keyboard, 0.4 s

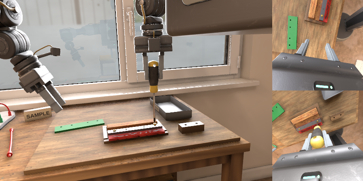R 50 98 612, 0 100 0, 100 0 4, 33. L -238 164 561, 47 88 9, 20 0 -98, 56. Camera 1048, -1 23 97, 100 5 0

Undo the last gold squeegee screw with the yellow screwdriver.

R> a50 r20 s10 e16 x32
